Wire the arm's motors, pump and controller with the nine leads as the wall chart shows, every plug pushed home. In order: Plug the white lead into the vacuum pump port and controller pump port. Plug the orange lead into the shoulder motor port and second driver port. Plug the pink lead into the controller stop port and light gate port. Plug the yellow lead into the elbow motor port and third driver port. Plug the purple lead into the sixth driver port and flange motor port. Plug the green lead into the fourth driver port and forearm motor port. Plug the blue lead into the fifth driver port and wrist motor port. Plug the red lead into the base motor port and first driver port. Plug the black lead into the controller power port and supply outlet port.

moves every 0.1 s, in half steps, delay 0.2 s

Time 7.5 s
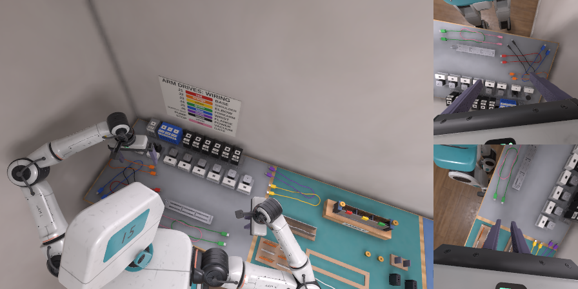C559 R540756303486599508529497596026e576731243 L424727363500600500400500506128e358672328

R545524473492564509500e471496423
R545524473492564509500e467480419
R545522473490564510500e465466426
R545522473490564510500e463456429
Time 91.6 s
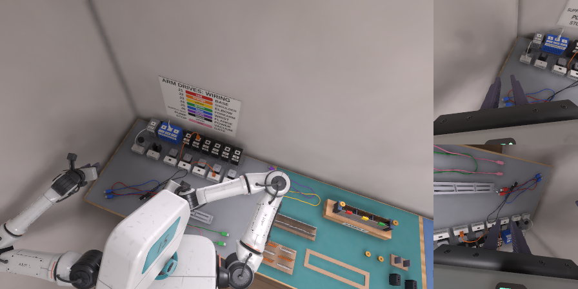C559 R454755344464581546415451521027e550691326 L367749369490577563599500515027e323715272

R450550477516438480500e461516521
R451556479517438483500e462522519
R456560480518436484500
R460566481519436485500
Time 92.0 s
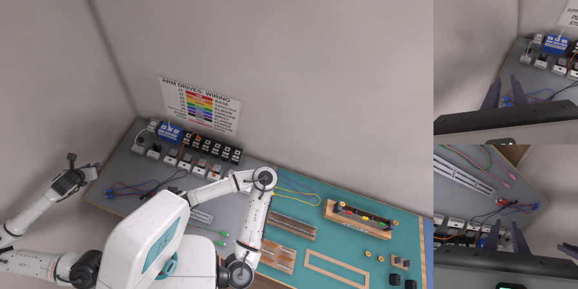C559 R442766339458583537410466473027e541694330 L367749369490577563599500515027e323715272

R461572483521438487500
R461578483521438490500
R464584483522438491500
R473586485521442492500
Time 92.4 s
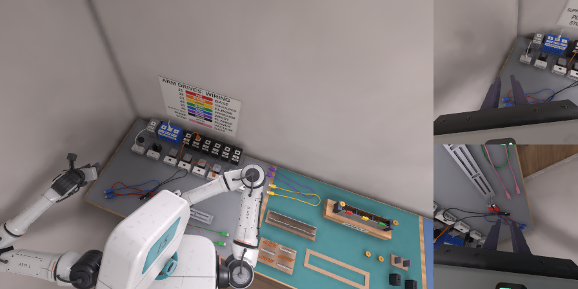C559 R433781335451583527431483430027e533701334 L367749369490577563599500515027e323715272

R481584488520450494500e469534509
R491564495514468497500
R499540499506484500500
R500518500
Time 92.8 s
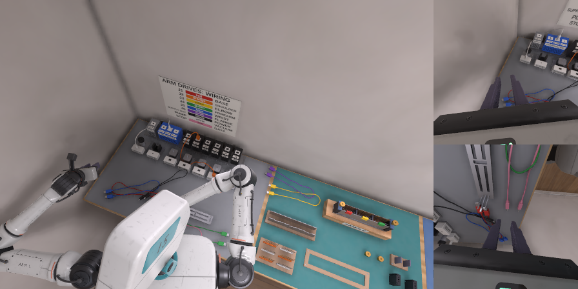C559 R427800332447583519465499406027e527709336 L367749369490577563599500515027e323715272

hold
hold
R500500500
hold
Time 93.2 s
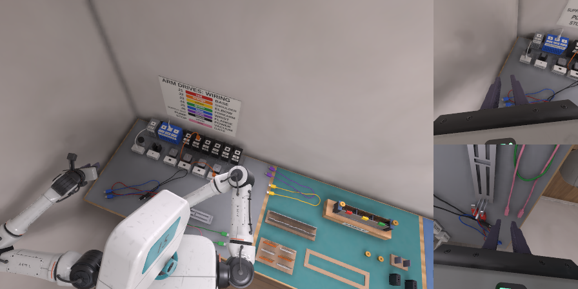C559 R427803332446582518469500405027e527711337 L367749369491577564599500515027e323715272

R500506500
R500516500501502499500
R500526500
R499532501
R500534503500502500500
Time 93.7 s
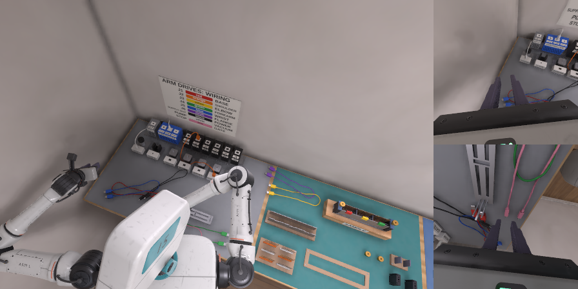C559 R427807332447582519468500405027e526714337 L367749369491577564599500515027e323715272

R500532500
R501526499
R500516500
R500508500
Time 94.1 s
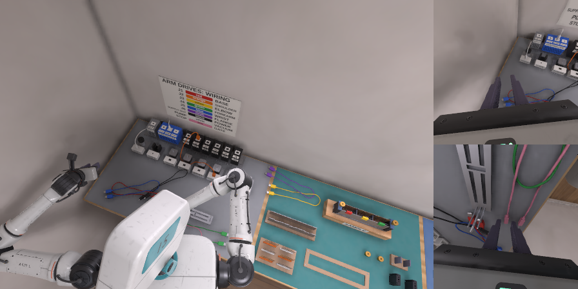C559 R427813332447583519467500406027e526720337 L367749369491577563599500515027e323715272

hold
hold
R500500500500500500473
hold
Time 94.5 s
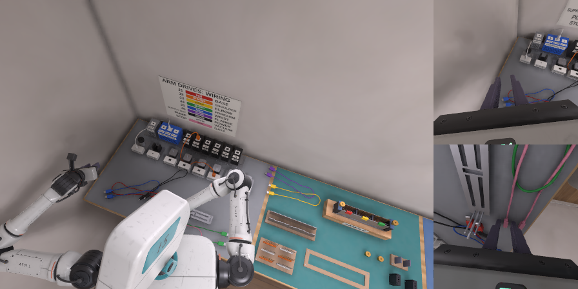C559 R427815332447582519467500406027e526721337 L367749369491577564599500515027e323715272

hold
hold
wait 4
R500478500
R500450500
